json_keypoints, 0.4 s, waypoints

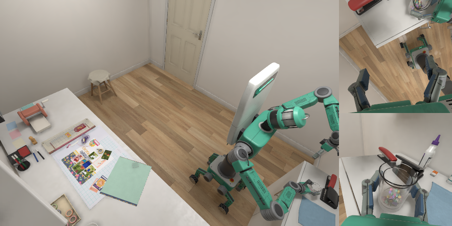R 557 97 858, 63 76 -17, 77 -64 0, 64. L 423 242 1041, 0 0 -100, -17 -99 0, 116. Base. Camera 65 -1079 2104, -46 51 -73, 69 72 7
{"right": {"points": [481.0, 6.6, 878.2, 524.8, 124.2, 858.3, 588.9, 70.5, 857.9]}, "left": {"points": [422.6, 241.2, 1160.9, 411.3, 174.7, 1040.7, 434.3, 308.4, 1041.1]}, "base": [0.0, 0.0, 0.000]}

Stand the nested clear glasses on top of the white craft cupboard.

{"right": {"points": [481.0, 6.6, 874.6, 514.3, 132.7, 853.5, 599.3, 61.5, 853.3]}, "left": {"points": [423.6, 241.2, 1161.2, 411.9, 173.9, 1041.4, 435.0, 307.9, 1041.0]}, "base": [0.3, 0.2, 0.000]}
